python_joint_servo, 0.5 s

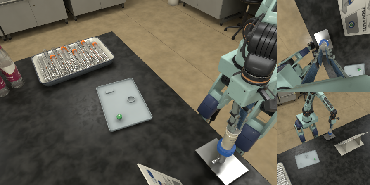R joints -71 13 -46 116 12 55 117, 373 199 231, -1 0 -100, 99 -13 -1, 15. Torso joints 345. Base. Camera 812 403 763, -35 -63 -69, -85 53 -5
arm.servo_j([-1.239, 0.230, -0.801, 2.031, 0.205, 0.963, 2.036])
arm.gripper.move(0.015)
torso.move(0.345)
base.move(0.000, 0.000, 0.000)

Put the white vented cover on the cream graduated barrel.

arm.servo_j([-1.226, 0.250, -0.792, 2.044, 0.224, 0.936, 2.019])
arm.gripper.move(0.007)
